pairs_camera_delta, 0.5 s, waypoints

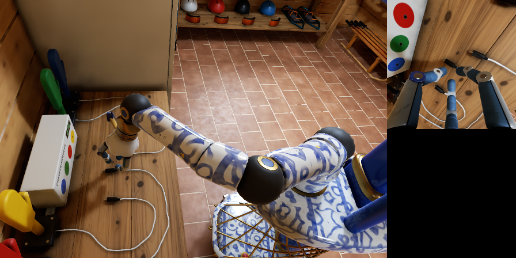R -244 100 765, -42 59 69, 90 19 39, 22, tips 0 -19 147, 16 10 147, -17 9 147. Base. Camera 1608, 13 -62 -77

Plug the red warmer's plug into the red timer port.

position x=-11 y=+12 z=+13 rotation rx=+0.7 ry=+2.4 rz=-4.1 grip=+1 thumb thumb_x=+0 thumb_y=+0 thumb_z=+0 index index_x=+0 index_y=+0 index_z=+0 middle middle_x=+0 middle_y=+0 middle_z=+0 | base forward=+0 left=+0 turn_left=+0.0
